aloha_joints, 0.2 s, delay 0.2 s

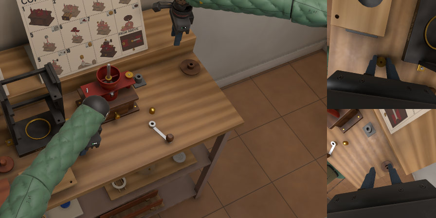R joints 119 6 -126 69 -50 74 147, 918 70 982, 0 0 -100, 98 -17 0, 36. L joints 112 67 -123 113 82 -87 142, 680 487 797, -3 26 -97, 99 12 0, 26. Torso joints 513. Camera -17 624 2065, 49 -30 -82, -36 -93 12
[1.951, 1.178, -2.143, 1.972, 1.439, -1.513, 2.473, 0.23, 2.083, 0.110, -2.206, 1.199, -0.871, 1.293, 2.569, 0.33, 0.513]

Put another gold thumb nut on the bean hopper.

[2.003, 1.156, -2.115, 1.956, 1.501, -1.578, 2.480, 0.15, 2.083, 0.111, -2.207, 1.200, -0.871, 1.291, 2.569, 0.33, 0.514]
